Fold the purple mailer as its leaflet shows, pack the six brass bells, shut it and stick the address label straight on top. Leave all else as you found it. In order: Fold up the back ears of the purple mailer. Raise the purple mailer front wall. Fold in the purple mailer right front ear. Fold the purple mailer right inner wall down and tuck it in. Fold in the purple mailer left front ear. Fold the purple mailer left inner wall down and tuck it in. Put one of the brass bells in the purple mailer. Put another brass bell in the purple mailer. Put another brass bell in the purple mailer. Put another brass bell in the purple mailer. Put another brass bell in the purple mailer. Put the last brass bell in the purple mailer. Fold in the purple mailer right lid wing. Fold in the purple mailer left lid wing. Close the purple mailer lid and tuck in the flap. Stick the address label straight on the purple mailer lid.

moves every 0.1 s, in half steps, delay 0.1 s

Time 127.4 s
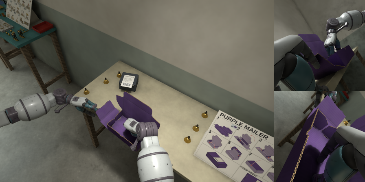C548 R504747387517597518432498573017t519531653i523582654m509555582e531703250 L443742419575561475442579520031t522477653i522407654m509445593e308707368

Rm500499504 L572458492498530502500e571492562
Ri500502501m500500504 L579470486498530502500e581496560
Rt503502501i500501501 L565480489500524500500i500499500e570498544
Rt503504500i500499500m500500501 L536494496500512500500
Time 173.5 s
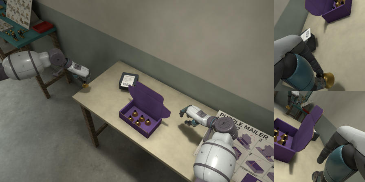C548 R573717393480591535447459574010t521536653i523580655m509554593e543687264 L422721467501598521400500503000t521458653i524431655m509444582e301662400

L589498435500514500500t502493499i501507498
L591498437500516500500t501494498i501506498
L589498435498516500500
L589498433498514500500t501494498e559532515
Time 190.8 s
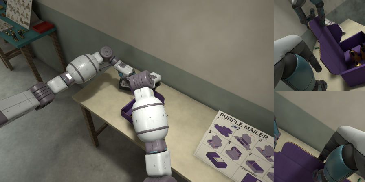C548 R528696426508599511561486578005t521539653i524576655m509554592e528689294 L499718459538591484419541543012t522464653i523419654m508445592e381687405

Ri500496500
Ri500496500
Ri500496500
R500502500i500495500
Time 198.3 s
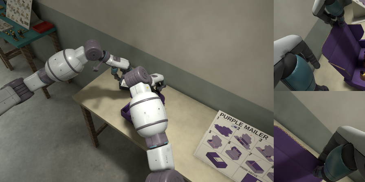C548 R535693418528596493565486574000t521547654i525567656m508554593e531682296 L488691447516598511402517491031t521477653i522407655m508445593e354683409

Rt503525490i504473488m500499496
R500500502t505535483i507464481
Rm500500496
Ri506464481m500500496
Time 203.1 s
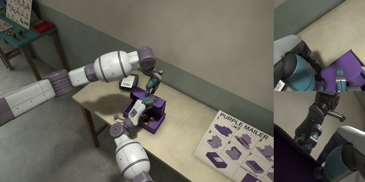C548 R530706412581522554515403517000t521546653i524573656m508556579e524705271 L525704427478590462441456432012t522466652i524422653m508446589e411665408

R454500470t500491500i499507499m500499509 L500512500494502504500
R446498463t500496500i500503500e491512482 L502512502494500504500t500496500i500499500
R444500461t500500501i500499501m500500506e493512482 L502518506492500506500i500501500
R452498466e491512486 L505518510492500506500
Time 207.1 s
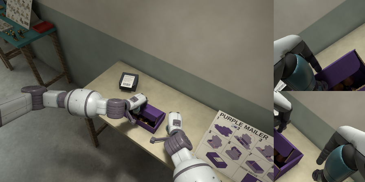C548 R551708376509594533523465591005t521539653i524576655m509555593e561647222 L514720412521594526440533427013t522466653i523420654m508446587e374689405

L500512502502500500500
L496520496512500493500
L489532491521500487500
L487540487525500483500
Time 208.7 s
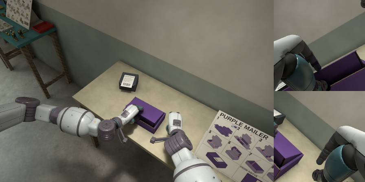C548 R551708376509594533523466591005t521539653i524576655m509555593e561647222 L510729408544576547455564438014t522464652i523414655m508446587e362702395

L492506492481502515500t500505501i500502500e503482516
L491510490481502517500t500508501i500501499e505480518
L491514490477502519500t499514501i499498499m500500502e509482516
L492516492475502521500t499521501i499493499m500500503e513484513
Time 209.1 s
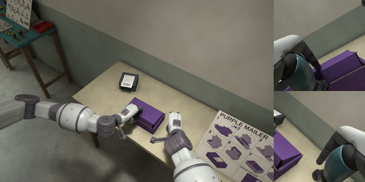C548 R551709376509594533523466591005t521539653i524576655m509555593e561647222 L508730405537586536449551431019t523467653i522411655m508446587e362699398

L494512494479502519500t499510500i499494499m500501504e513484513
L496516494483500515500t500502500i499496499m500500504e511488509
L496522496487500511500
L498524496490500507500
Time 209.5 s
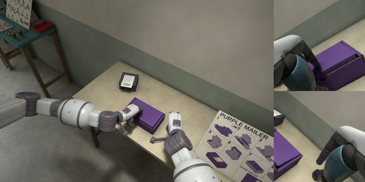C548 R551708376509594533523466591005t521539653i524576655m509555593e561647222 L507733403527594523443535425035t521480653i521403654m508446592e364697400

L498524498i500502501m500500501
L500510498i500503501
L500490500i500504501
L498462498i500506500
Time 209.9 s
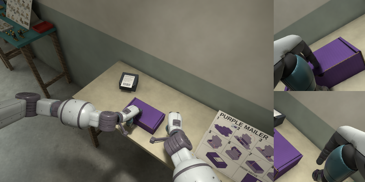C548 R551708376509594533523466591005t521539653i524576655m509555593e561647222 L506735403525594521443532424035t522479653i521400655m508446593e364697399

L489428487502500498500e499478518
L483422477506500498500i500502500
L487454481504500498500
hold
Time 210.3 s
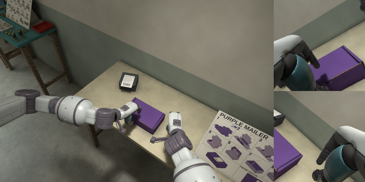C548 R551708376509594533523466591005t521539653i524576655m509555593e561647222 L504722400527594523443534425032t522479653i521406655m508446593e364694402

hold
L502502502
hold
hold
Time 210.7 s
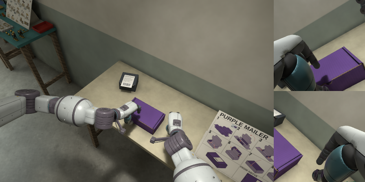C548 R551709376509594533523466591005t521539653i524576655m509555593e561647222 L504722400527594523443534425032t522478653i521406655m508446593e364694402

L498498496
L498498496
hold
hold
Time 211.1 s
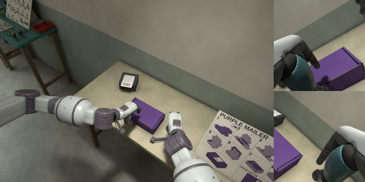C548 R551708376509594533523466591005t521539653i524576655m509555593e561647222 L503721399527594523443534425032t522478653i521406655m508446593e364694402

R497504518508486498500 L499500510507510512500t500499500i500502500
R494506536514470495500 L497500520513520523500t500495500i501506500
R492510544516464495500 L497498526515524527500
R492510544514464495500 L497500524515522525500t500495500i501506500e506456530
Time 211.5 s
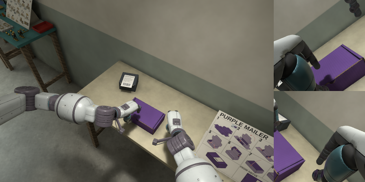C548 R550709381506592540510460591005t521539653i524576655m509555593e562647224 L503721402519594527433532433028t522476653i522410655m508446593e364691404

R494508538510468495500 L495500520511520521500t500496500i500503500
R496500530506474494500 L497498516509516518500t500498500i500503500
R493502526502478494500 L497500514509514516500t500492498i501509498m500500498
R493504524502480496500 L497500512509514516500t500498500i500501500m500499500
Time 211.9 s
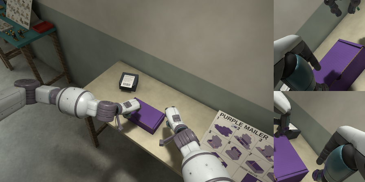C548 R549710389501589546489455588005t521539653i524576655m509555593e564639233 L502721406509594533421527445021t522472653i523414655m508446593e366683409

R497502524500480494500 L497500514507512516500i500498500m500500501
R497504522498482494500 L499500514507512514500
R497500522496482494500 L499500512507512514500
R493506524494476492500 L495502514509516518500
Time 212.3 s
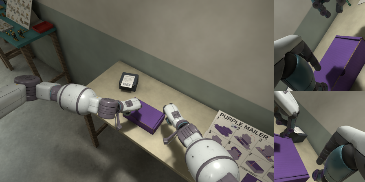C548 R548711394498589546475455586005t521539653i524576655m509555593e565621247 L501721409502592538414521454020t522470653i523414655m509446593e367679412

R494502534491470486500e470400618 L497498520513520521500
R492504540487468483500e461412624 L495500524513524525500
R490506543483468481500e456432618 L495500524513524525500
R488506541479470481500e452442611 L493502524515524525500
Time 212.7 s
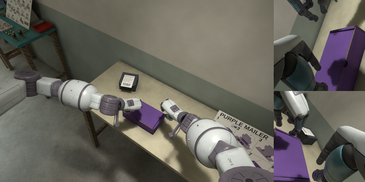C548 R546712401497591540453463580005t521539653i524576655m509555593e560602269 L500721414494588547405510470020t522470653i523414655m509446593e368673415

R488502539477472479500e449454603 L493500522515524525500
R488502539477474477500e451466591 L493500524513524527500
R488502541479476477500e454480583 L495498526513524525500
R491508528481482483500e465494564 L493506522513526527500
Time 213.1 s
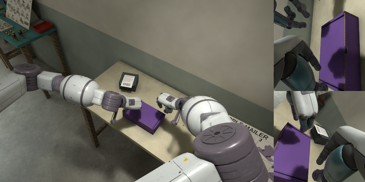C548 R545712409505596526433484573005t521539653i524576655m509555593e551593289 L498721419487580559401494487020t522470653i523414655m509446593e370665418

Re484496529 L493502524513526527500
R502494504 L493496528513524525500
L491504522513524525500e507466510
L493500522513526525500
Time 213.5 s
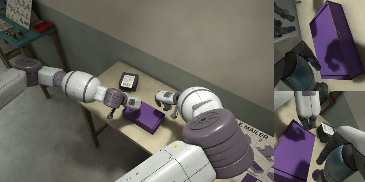C548 R544714411509598520429492569005t521539653i524576655m509555593e546592297 L496721425484571569403475504020t522470653i523414655m509446593e372659420

L491498526513526525500
L489506527511526527500
L490504529511526527500
L491500528511526525500
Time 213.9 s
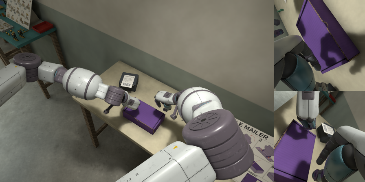C548 R544713411509597521429492569005t521539653i524576655m509555593e546592297 L494721432487559580414454520020t522470653i523414655m509446593e374651423

L489502527513524525500
L489502527513524525500
L490502529511526527500
L490502531509526528500
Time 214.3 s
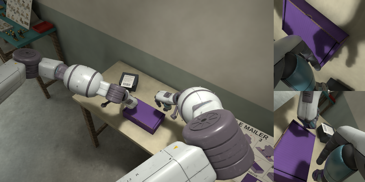C548 R544713411509597521429492570005t521539653i524576655m509555593e546592297 L493721437492550586426439529020t522470653i523414655m509446593e375648423

L490502531509526526500e504468506
L488502529511526525500
L488500531511526525500
L488502529509526528500
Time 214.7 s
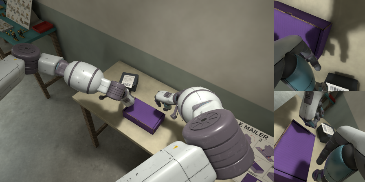C548 R544713411509597521429492570005t521539653i524576655m509555593e546592297 L491721444500542591446424536020t522470653i523414655m509446593e375642424

L488500531509526528500
L488500533509528526500
L486500535509528526500
L486502533507526526500
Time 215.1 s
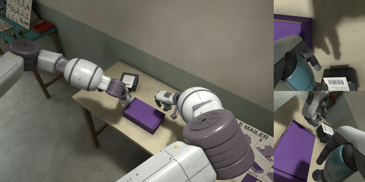C548 R544713411509597521429492569005t521539653i524576655m509555593e546592297 L488721451513536592472412538020t522470653i523414655m509446593e375636425

L486498533509526526500
L489500525507520520500
L495500512503508510500
hold
